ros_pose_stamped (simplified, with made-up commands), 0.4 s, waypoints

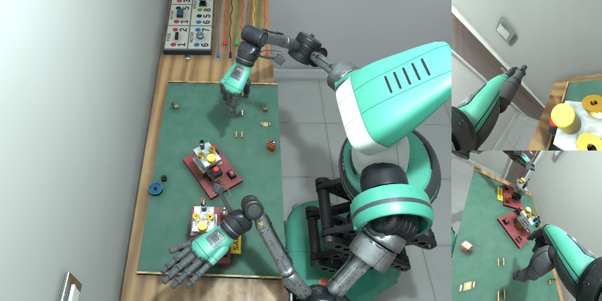R 473 -192 180, 0 0 -100, 55 84 0, 56, tips 16 -2 124, 15 95 127, 6 44 74, -10 40 66, -22 39 59. L 585 316 125, 36 31 -88, -67 -57 -47, 29, tips 55 -104 74, 26 -143 97, 4 -153 102, -18 -145 97, -40 -122 85. Base. Camera 485 662 1157, 2 -57 -82, -100 -3 0
right_pose: {position: {x: 0.4729, y: -0.1918, z: 0.1804}, orientation: {x: -0.285, y: -0.959, z: -0.002, w: 0.001}}
right_gripper: {position: 0.0561}
right_thumb: {thumb_x: 0.0156, thumb_y: -0.0019, thumb_z: 0.1242}
right_index: {index_x: 0.0153, index_y: 0.0948, index_z: 0.1269}
right_middle: {middle_x: 0.0063, middle_y: 0.0437, middle_z: 0.0742}
right_ring: {ring_x: -0.0098, ring_y: 0.0400, ring_z: 0.0658}
right_little: {little_x: -0.0217, little_y: 0.0387, little_z: 0.0593}
left_pose: {position: {x: 0.5847, y: 0.3159, z: 0.1248}, orientation: {x: -0.881, y: 0.406, z: -0.101, w: 0.221}}
left_gripper: {position: 0.0292}
left_thumb: {thumb_x: 0.0553, thumb_y: -0.1040, thumb_z: 0.0744}
left_index: {index_x: 0.0264, index_y: -0.1431, index_z: 0.0969}
left_middle: {middle_x: 0.0042, middle_y: -0.1532, middle_z: 0.1020}
left_ring: {ring_x: -0.0180, ring_y: -0.1448, ring_z: 0.0975}
left_little: {little_x: -0.0396, little_y: -0.1224, little_z: 0.0848}
base: {forward: 0.0000, left: 0.0000, turn_left: 0.000}

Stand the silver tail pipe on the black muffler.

right_pose: {position: {x: 0.5266, y: -0.2176, z: 0.1598}, orientation: {x: -0.491, y: -0.871, z: 0.001, w: -0.001}}
right_gripper: {position: 0.0319}
right_thumb: {thumb_x: 0.0153, thumb_y: 0.0182, thumb_z: 0.1243}
right_index: {index_x: 0.0153, index_y: 0.0822, index_z: 0.1252}
right_middle: {middle_x: 0.0061, middle_y: 0.0439, middle_z: 0.0744}
right_ring: {ring_x: -0.0099, ring_y: 0.0405, ring_z: 0.0653}
right_little: {little_x: -0.0215, little_y: 0.0386, little_z: 0.0592}
left_pose: {position: {x: 0.5849, y: 0.3158, z: 0.1245}, orientation: {x: -0.881, y: 0.406, z: -0.101, w: 0.221}}
left_gripper: {position: 0.0294}
left_thumb: {thumb_x: 0.0553, thumb_y: -0.1041, thumb_z: 0.0743}
left_middle: {middle_x: 0.0044, middle_y: -0.1530, middle_z: 0.1022}
base: {forward: 0.0001, left: 0.0001, turn_left: 0.000}
